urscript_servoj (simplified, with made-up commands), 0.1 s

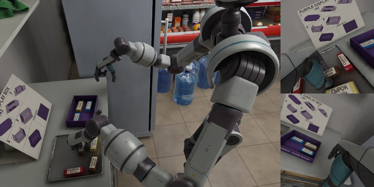R joints 35 27 -20 113 27 -88 27, 671 -175 139, -2 10 -99, 100 8 -1, 56, tips 22 6 153, 21 110 155, 9 54 93. L joints 31 42 -30 106 24 -70 55, 684 277 30, 5 -16 -99, -96 -28 0, 12, tips 22 -35 153, 23 -82 155, 9 -54 84. Torso joints 556. Base. Camera 276 881 948, 12 -75 -65, -99 -15 -1
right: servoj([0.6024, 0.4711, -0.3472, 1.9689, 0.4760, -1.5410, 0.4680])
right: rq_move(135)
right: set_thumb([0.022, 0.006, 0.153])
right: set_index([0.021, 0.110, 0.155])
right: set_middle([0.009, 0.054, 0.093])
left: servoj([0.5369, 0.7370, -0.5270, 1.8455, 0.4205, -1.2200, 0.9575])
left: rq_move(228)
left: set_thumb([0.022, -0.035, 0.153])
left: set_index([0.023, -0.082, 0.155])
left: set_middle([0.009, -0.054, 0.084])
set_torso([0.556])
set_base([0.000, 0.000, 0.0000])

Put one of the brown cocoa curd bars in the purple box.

right: servoj([0.6006, 0.4711, -0.3477, 1.9678, 0.4758, -1.5399, 0.4678])
right: rq_move(136)
right: set_index([0.021, 0.111, 0.155])
right: set_middle([0.008, 0.054, 0.093])
left: servoj([0.5593, 0.7510, -0.5286, 1.8717, 0.4422, -1.2549, 0.9647])
left: rq_move(255)
left: set_thumb([0.021, -0.039, 0.152])
left: set_index([0.023, -0.079, 0.154])
